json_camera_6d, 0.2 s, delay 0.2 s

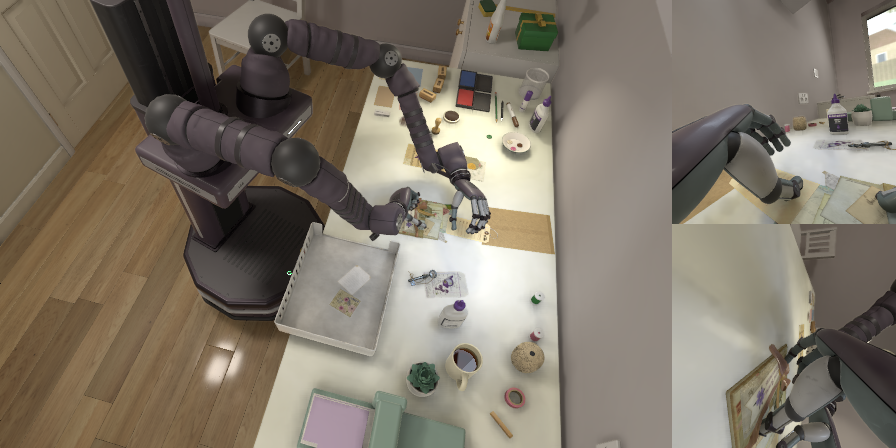R 255 -37 1368, 70 24 67, -24 -81 54, 60, tips 12 -10 142, 14 94 141, 7 35 76, -9 32 67, -22 32 60. L 384 11 1314, -16 98 7, -51 -14 85, 48, tips 15 -12 139, 21 -75 141, 4 -75 141, -12 -75 136, -28 -77 121. Camera 1131, 0 -55 -83
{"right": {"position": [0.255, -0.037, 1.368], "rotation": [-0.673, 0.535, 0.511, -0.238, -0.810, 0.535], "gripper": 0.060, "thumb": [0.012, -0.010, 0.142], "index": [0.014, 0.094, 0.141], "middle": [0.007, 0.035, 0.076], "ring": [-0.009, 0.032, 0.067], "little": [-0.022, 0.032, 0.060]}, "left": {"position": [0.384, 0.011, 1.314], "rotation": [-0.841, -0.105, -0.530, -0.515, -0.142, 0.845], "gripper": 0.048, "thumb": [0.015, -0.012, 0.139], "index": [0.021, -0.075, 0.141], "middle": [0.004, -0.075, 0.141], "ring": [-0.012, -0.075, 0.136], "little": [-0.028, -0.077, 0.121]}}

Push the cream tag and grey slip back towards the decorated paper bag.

{"right": {"position": [0.255, -0.035, 1.370], "rotation": [-0.676, 0.534, 0.508, -0.237, -0.810, 0.536], "gripper": 0.053, "thumb": [0.014, -0.006, 0.141], "index": [0.015, 0.090, 0.140], "middle": [0.007, 0.036, 0.070], "ring": [-0.009, 0.034, 0.061], "little": [-0.023, 0.034, 0.055]}, "left": {"position": [0.373, 0.008, 1.317], "rotation": [-0.842, -0.103, -0.529, -0.514, -0.141, 0.846], "gripper": 0.054, "thumb": [0.013, -0.005, 0.139], "index": [0.021, -0.075, 0.141], "middle": [0.004, -0.075, 0.141], "ring": [-0.012, -0.075, 0.136], "little": [-0.028, -0.077, 0.121]}}
